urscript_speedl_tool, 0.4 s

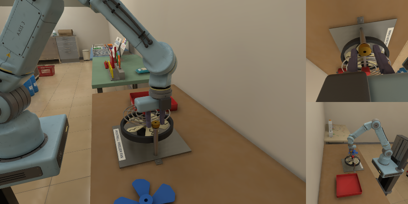R 20 288 486, 0 100 1, -93 0 -37, 35. Base. Camera 429, -1 41 91, 100 2 0

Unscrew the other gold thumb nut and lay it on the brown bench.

speedl(in_tool([0.034, 0.014, 0.001, 0.01, 0.01, 2.24]), a=5)
rq_move(131)
set_base([0.000, 0.000, 0.000])
